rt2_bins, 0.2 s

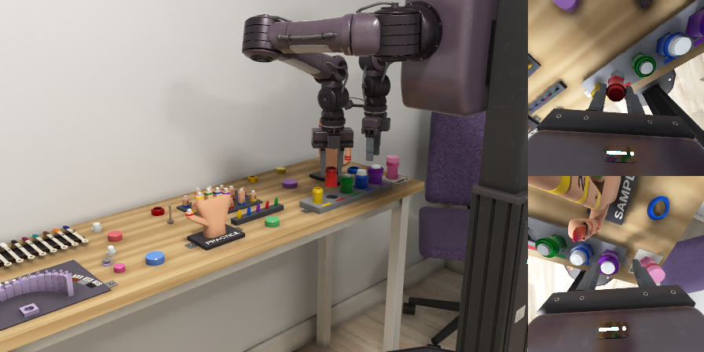R 388 -128 860, 0 0 -100, 39 -92 0, 60. L 369 79 856, 0 0 -100, -64 -76 0, 34. Base. Camera -686 1259 1364, 71 -63 -31, -66 -75 -1

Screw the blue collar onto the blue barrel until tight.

0 154 115 131 128 128 167 117 126 125 119 128 129 128 186 128 128 128
